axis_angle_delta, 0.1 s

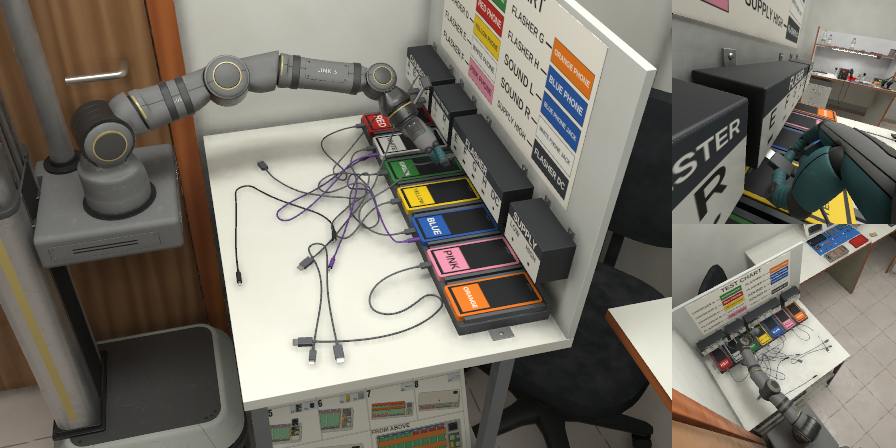R 736 -97 892, 58 -10 -81, -7 -99 8, 2, tips 16 31 90, 15 53 90, 5 38 53. Base. Camera 253 -1234 1760, 16 74 -65, 97 -22 -1

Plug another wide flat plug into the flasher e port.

position: -0.1 0.0 0.6; rotation: -0.39 -0.88 0.27 0.2; gripper: 0.0; thumb: 0.0 1.3 -0.7; index: 0.3 -1.3 -0.7; middle: 0.0 0.0 0.0
